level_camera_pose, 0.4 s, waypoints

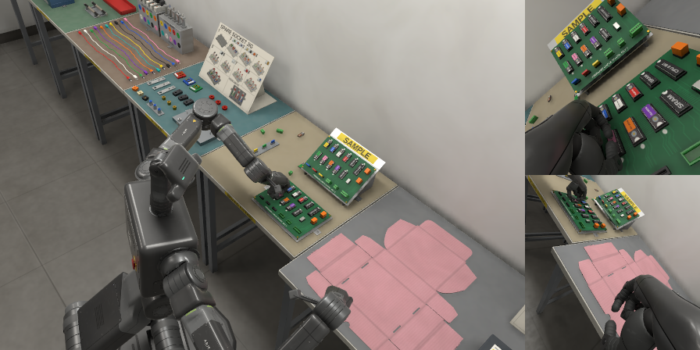R 247 1194 649, 0 100 0, 40 0 91, 5, tips 18 32 107, 18 61 108, 7 44 75, -10 40 66, -21 39 59. L 130 1328 1221, 2 100 0, -78 2 -62, 0, tips 18 -38 102, 19 -57 103, 7 -44 67, -10 -40 60, -21 -40 54. Base. Camera 1346, 3 70 71, 100 -5 0
R562798412500600500540500591005t500500500i500500500m500500500r500500500l500500500 L533832555502600500422502438000t500500500i500500500m500500500r500500500l500500500 B500500500

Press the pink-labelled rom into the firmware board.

R562798412500600500541500591006m500499500l501500500 L533827558500600500421500438008t500509505i499492505m500500506r500500503l500501505
